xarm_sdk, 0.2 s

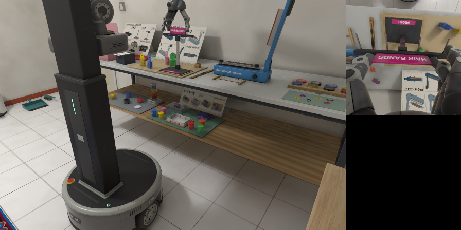R 609 -83 1068, -2 0 -100, 7 100 0, 124, tips 0 -77 176, 30 94 176, 0 70 178, -30 100 175. Base. Camera -726 -960 1211, 74 51 -43, 56 -83 -2
arm.set_servo_cartesian([608.7, -82.9, 1068.3, -179.9, -1.2, 175.9])
arm.set_gripper_position(693)
arm.move_thumb(0.0, -77.0, 176.0)
arm.move_index(30.3, 94.0, 175.9)
arm.move_middle(0.0, 70.4, 178.3)
arm.move_ring(-30.3, 99.9, 174.5)
base.move(0.0, 0.0, 0.0)

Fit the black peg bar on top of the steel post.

arm.set_servo_cartesian([613.5, -83.2, 1057.0, -180.2, -2.1, 176.0])
arm.set_gripper_position(610)
arm.move_thumb(0.0, -61.5, 178.2)
arm.move_index(30.3, 94.1, 175.8)
arm.move_middle(0.0, 46.1, 179.3)
arm.move_ring(-30.3, 99.5, 174.7)
base.move(0.1, 0.0, 0.0)
